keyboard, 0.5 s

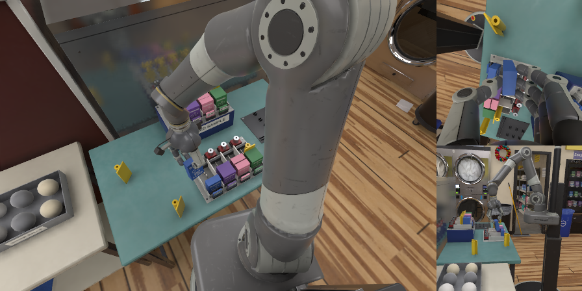R -96 652 377, 8 99 -9, -65 12 75, 23, tips 0 -24 175, 30 22 178, 0 22 178, -30 22 178. Base. Head -14 56. Camera 1704, 0 83 56, 100 0 0

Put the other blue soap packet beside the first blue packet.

> d42 f14 w16 k1 e10 l1 x15
